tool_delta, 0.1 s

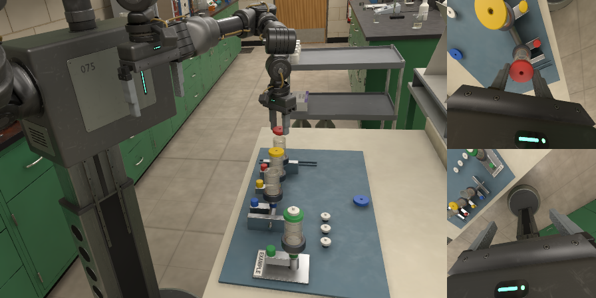R -155 244 702, 0 100 0, -62 0 -78, 110. L 142 523 1114, 1 100 0, -59 0 80, 47. Camera 738, -4 46 89, 100 9 0

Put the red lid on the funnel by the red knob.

R500500500500500500500 L501500504500500500489
